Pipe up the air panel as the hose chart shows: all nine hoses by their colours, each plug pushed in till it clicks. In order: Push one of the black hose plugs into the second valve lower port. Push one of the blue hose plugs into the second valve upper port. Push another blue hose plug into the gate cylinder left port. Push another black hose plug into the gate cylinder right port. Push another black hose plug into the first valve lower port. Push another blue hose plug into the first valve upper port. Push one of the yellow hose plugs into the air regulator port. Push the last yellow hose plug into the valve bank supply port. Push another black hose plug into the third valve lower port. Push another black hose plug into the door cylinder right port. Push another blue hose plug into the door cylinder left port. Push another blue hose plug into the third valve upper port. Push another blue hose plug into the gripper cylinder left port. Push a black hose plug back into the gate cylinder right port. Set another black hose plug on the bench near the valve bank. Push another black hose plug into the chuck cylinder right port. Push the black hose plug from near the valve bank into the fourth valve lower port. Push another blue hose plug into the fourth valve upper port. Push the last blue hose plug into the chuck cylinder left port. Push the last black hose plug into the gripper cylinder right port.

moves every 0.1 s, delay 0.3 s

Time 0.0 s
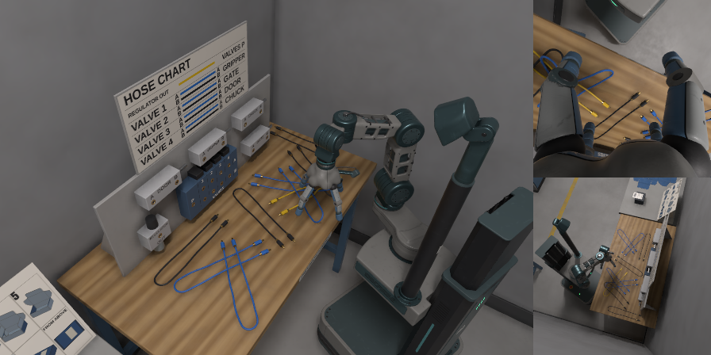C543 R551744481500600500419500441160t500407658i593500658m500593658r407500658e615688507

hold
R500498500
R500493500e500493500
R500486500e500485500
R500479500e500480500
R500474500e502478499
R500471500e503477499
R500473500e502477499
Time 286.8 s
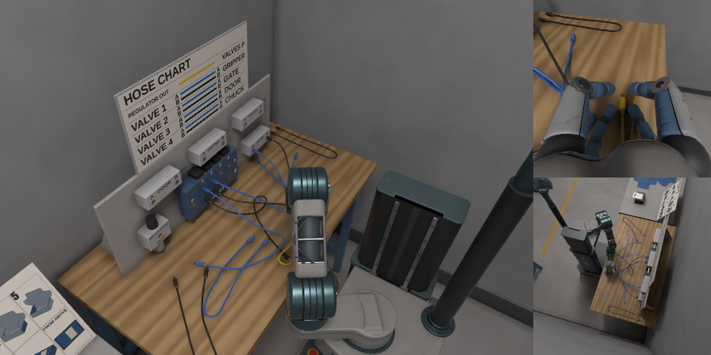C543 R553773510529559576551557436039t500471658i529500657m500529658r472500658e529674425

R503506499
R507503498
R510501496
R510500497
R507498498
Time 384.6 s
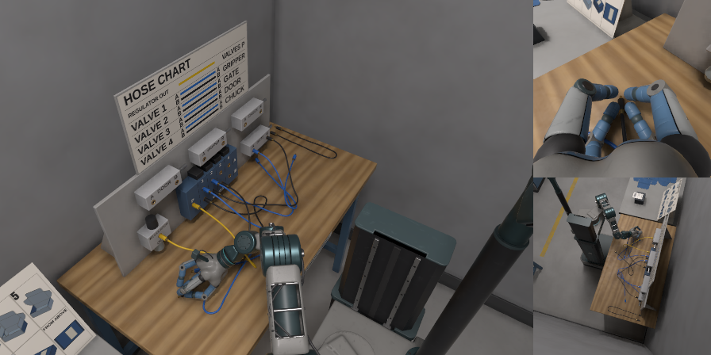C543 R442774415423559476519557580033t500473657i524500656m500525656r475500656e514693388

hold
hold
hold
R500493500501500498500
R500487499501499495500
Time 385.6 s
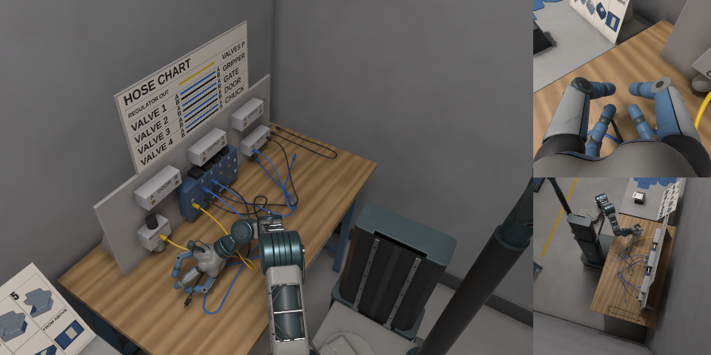C543 R442762414430568476522552583038t500472657i528500657m500529658r471500658e511684382

R498497486506488488500
R498499487506488489500
R498501488506489489500
R498505491507489488500e488504487
R498510494508489488500
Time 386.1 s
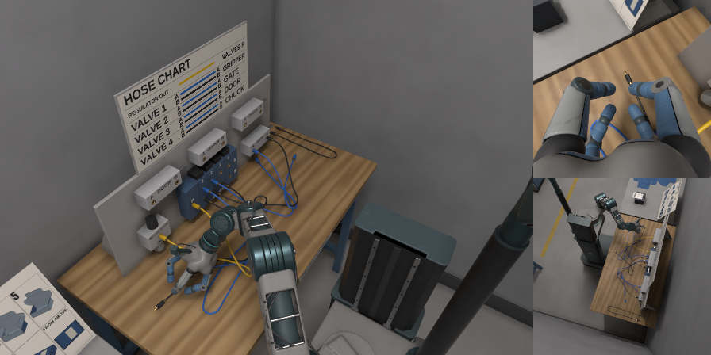C543 R442760408450582472515540591038t500472657i528500657m500529658r471500658e505679375

R498514497508490489500
R499516499508491490500
R499513499507493493500
R499509499505495495500
R500505500503497497500
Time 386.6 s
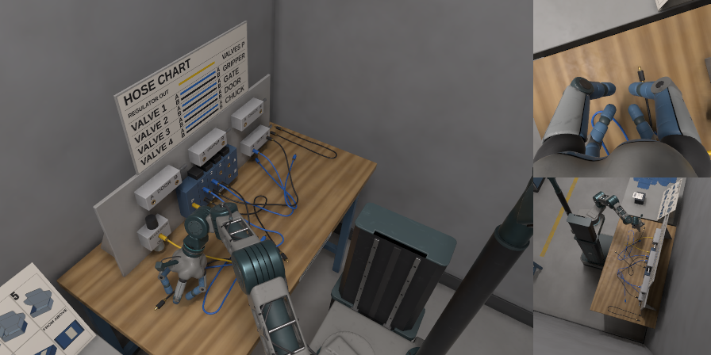C543 R442765405473593476503526597038t500472657i528500657m500529658r471500658e498683370

hold
hold
hold
hold
R498500500498500502500
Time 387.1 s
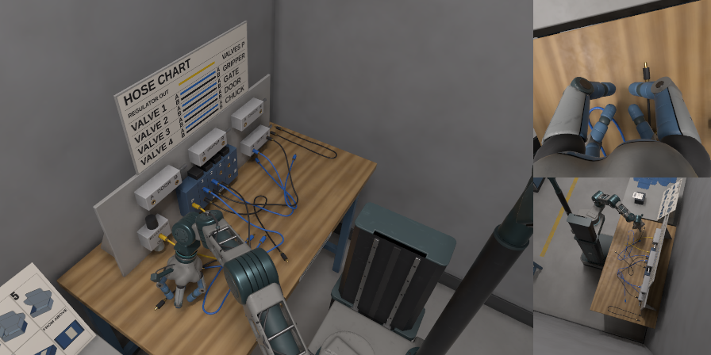C543 R442769405481596480497520598038t500472657i528500657m500529658r471500658e497684368

R496500501496499504500
R493500502493498506500
R490500502490497509500
R488501502487496511500
R488501502486496512500
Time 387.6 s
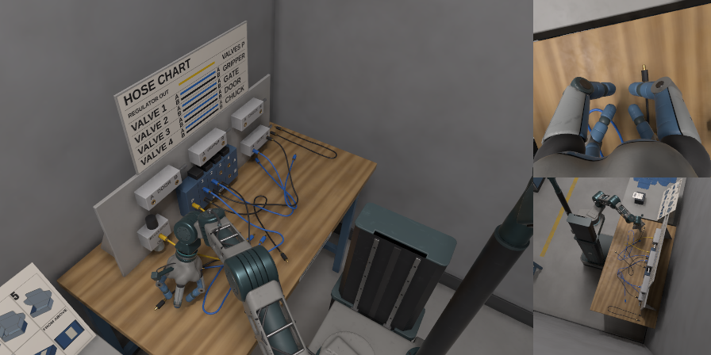C543 R439769405475593473494526596038t500472657i528500657m500529658r471500658e496685372

R489501503486496513500
R490501503486496513500
R491501503485496512500
R491501503485496511500e496517547
R489501503487496510500e495513543
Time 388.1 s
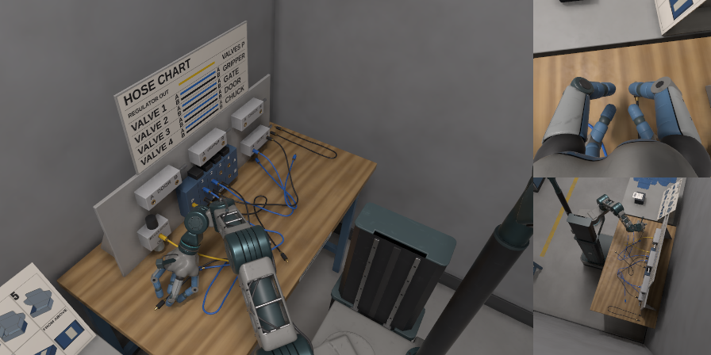C543 R432769405460577450479545587038t500472657i528500657m500529658r471500658e494690392

R487500503489497509500e494512539
R487500503492498506500e495510527
R489500502
R493500500
hold
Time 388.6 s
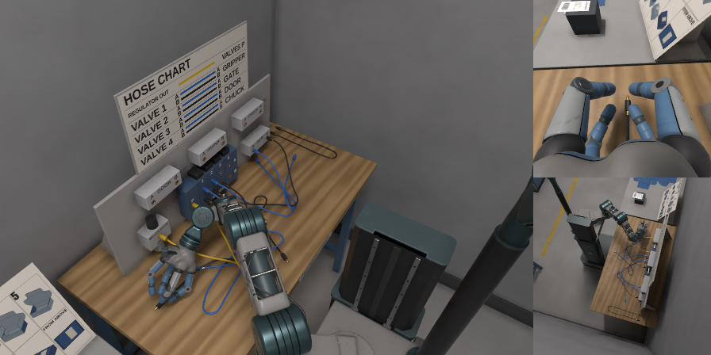C543 R427769407454560435468557576038t500472657i528500657m500529658r471500658e491697412

hold
hold
R499508500499501501500e501501502
R497515500e499503505
R497519500500501500500e498503504
